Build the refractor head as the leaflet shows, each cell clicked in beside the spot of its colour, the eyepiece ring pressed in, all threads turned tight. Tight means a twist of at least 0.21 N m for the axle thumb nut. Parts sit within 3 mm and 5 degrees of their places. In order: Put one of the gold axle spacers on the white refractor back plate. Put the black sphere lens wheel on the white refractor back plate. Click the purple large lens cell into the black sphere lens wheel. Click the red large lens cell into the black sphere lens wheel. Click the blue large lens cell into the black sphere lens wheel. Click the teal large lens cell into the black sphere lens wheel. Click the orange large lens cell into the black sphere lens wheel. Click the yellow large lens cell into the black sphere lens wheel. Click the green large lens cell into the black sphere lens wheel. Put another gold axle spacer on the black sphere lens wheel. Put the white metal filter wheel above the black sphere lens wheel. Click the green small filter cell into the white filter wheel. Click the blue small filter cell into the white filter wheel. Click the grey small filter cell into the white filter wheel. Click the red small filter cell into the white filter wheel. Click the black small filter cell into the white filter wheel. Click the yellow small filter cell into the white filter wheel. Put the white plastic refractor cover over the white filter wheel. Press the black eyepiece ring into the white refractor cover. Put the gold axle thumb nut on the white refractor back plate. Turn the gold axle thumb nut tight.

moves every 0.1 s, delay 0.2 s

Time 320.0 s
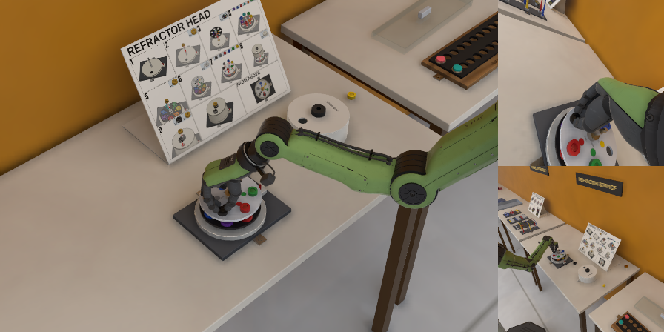C545 R487801523499600500401499512008t515534625i524558625m507557626r490541566e581761504

Rm500499499
Rt500506500
R500511499t500502499m500497499
R500502499t500498499i500502500m500500499
R500490499t500491499i500506500m500505499
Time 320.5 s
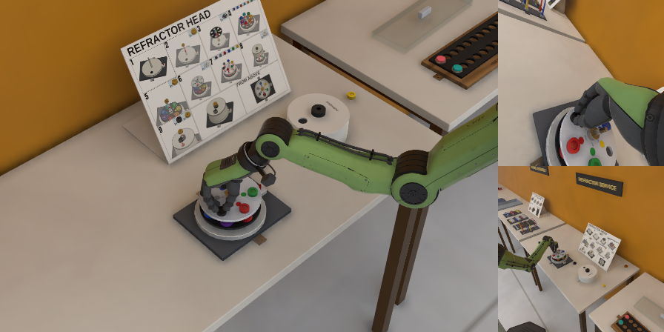C545 R487801523499600500401499512007t515538626i524560625m507560626r490541566e581761504

R500480500t500486499i500509500m500510499
R503474503500501501500
R511475514500505500500i500504500
R519478526500509500500
R525486536500512500500
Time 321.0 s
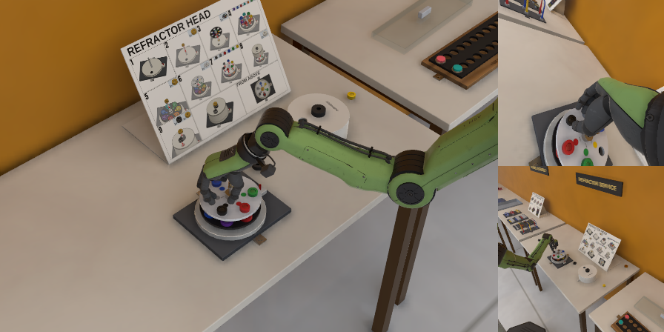C545 R487794523500600500401500512027t515526624i524568625m507568625r490541566e581761504

R529494542500515499500
R530499543500517499500
R530499543500517500500
R530500542500517500500
R529500541500517500500
